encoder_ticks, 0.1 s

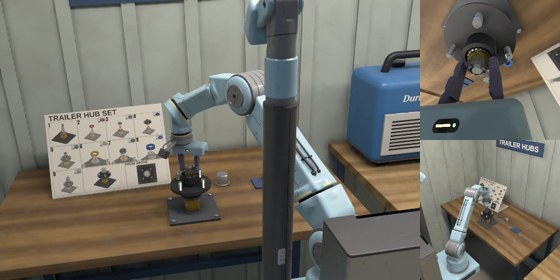R joints -26 42 4 75 -24 74 41, 594 287 157, 0 -1 -100, 50 87 -1, 39. Torso joints 500. Base. Camera -688 385 791, 91 -13 -39, -16 -99 -4
1753,2531,2099,2905,1770,2886,2509,39,500,0,0,2048

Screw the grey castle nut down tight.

1785,2526,2165,2921,1722,2884,2267,39,500,0,0,2048
